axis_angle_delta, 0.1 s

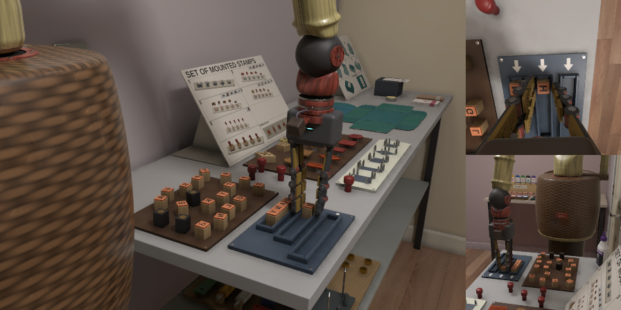R 565 -175 36, 0 0 -100, 5 -100 0, 29. Camera -181 -488 395, 79 52 -32, 55 -84 1

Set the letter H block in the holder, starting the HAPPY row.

position: 0.0 0.0 0.0; gripper: 3.4
